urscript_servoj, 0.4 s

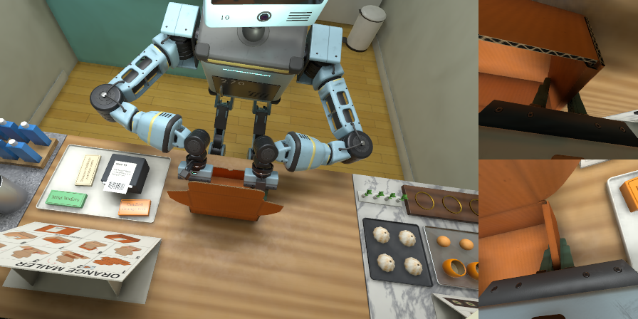R joints 108 36 -93 116 -134 81 -96, 538 -126 27, 52 0 -85, 1 -100 0, 9. L joints 99 29 -80 113 -136 94 -102, 536 98 42, 51 4 -86, -1 100 5, 31. Torso joints 380. Base. Camera 874 2 898, -50 1 -86, -12 99 8
servoj([1.8813, 0.6252, -1.6178, 2.0164, -2.3314, 1.4190, -1.6840]) # right
rq_move(235) # right
servoj([1.7340, 0.5102, -1.3996, 1.9743, -2.3774, 1.6366, -1.7742]) # left
rq_move(184) # left
set_torso([0.380])
set_base([0.000, 0.000, 0.0000])

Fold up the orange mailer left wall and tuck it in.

servoj([1.8737, 0.6250, -1.6237, 2.0106, -2.3380, 1.4093, -1.6861]) # right
rq_move(255) # right
servoj([1.7314, 0.5302, -1.4130, 1.9963, -2.4150, 1.6288, -1.7629]) # left
rq_move(255) # left
set_base([0.000, 0.000, 0.0004])
